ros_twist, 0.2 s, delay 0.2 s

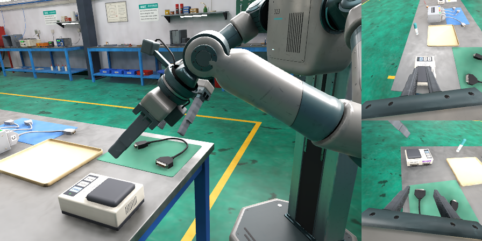R 584 82 112, 62 33 -71, 47 -88 0, 78. L 752 289 170, 59 -39 -71, -55 -83 0, 25. Camera 783 807 402, -28 -90 -34, -95 32 -4

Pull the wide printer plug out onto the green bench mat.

right_twist: {linear: {x: 0.000, y: 0.000, z: 0.000}, angular: {x: 0.00, y: 0.00, z: 0.00}}
right_gripper: {position: 0.078}
left_twist: {linear: {x: 0.000, y: 0.000, z: 0.000}, angular: {x: 0.00, y: 0.00, z: 0.00}}
left_gripper: {position: 0.025}
